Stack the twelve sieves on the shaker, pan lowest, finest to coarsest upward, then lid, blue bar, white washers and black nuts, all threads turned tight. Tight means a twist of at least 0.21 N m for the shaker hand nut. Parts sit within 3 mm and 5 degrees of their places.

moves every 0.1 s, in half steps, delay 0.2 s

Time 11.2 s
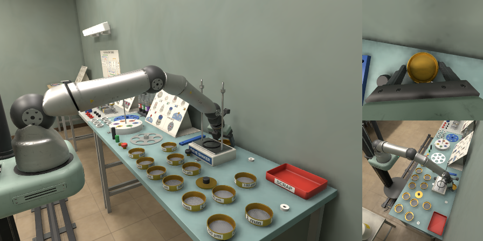C517 R552621537534587537574500433088e471526465

R500500500500500500460
R500500500500500500460
R500500500500500500490
R500500500500500500490
R500500500500500500490
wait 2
R500478500
R502456499
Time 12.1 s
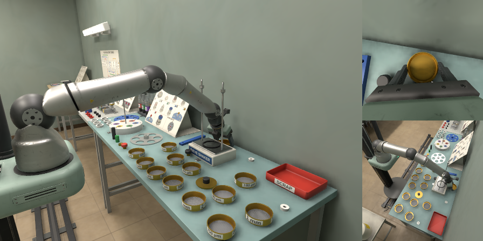C517 R552621537534587537574500433078e471526465

R503436493500502500500
R505428489500504500500
R512416478500510500500
R517408467500518500500
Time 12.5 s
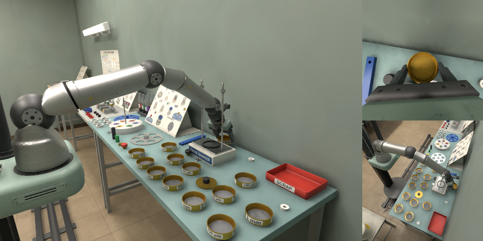C517 R552608536534586537573500432078e470517463

R514400471500518500500
R510394483500514500500
R507394493500512500500
R504394495500512500500
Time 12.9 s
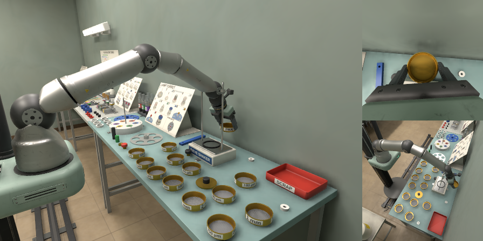C517 R555590531538586533565500424078e465503461

R501394497500512500500e479460495
R499392496500510500500
R500392493500506500500
R497394492500504500500
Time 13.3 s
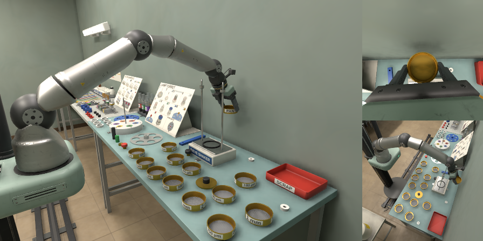C517 R556566530541586529558500418078e460494460

R494394492500504500500
R491396489
R478400481500502500500
R460412469500504500500
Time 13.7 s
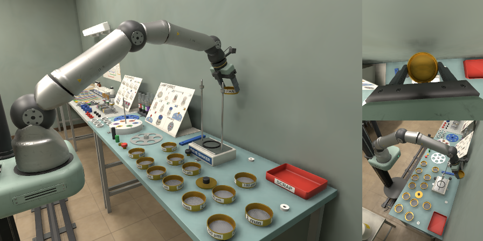C517 R555543528542586528555500417078e456487458

R438434457
R422460449
R414482444
R411496442
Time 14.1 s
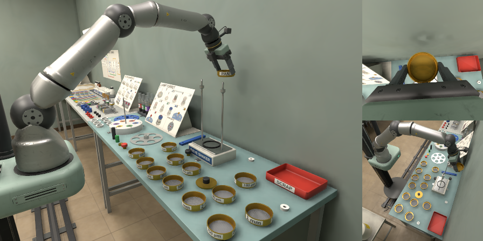C517 R544526520543586527554500416078e444470450

R412510444
R416526446
R434556455498498501500
R450580469498496501500
